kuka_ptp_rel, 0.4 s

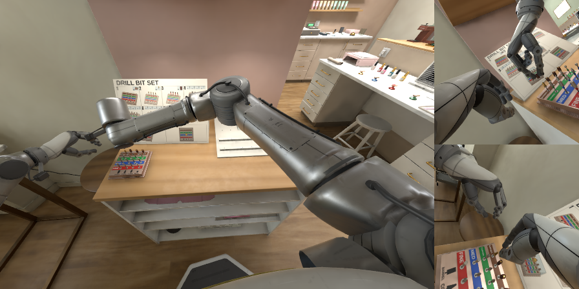R joints 94 9 -88 80 54 -55 71, 651 270 84, 5 3 -100, 82 57 6, 0, tips 17 40 135, 17 61 136, 7 47 74, -10 45 65. L joints 13 56 -3 109 81 -40 -19, 670 383 76, 47 -33 -82, -67 47 -57, 15, tips 16 -35 134, 24 -66 136, 6 -66 135, -11 -67 131. Torso joints 638. Base. Head -14 45. Camera 134 -15 519, 68 -17 -71, -24 -97 0

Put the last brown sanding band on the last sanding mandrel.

R: PTP_REL {A1 -0.19, A2 -0.37, A3 -0.38, A4 -0.47, A5 -0.34, A6 0.27, A7 0.03}
L: PTP_REL {A1 0.07, A2 0.12, A3 0.11, A4 0.02, A5 0.13, A6 -0.10, A7 0.09}
L: GRIP(14.3)
SET_torso({t1 -2.0})
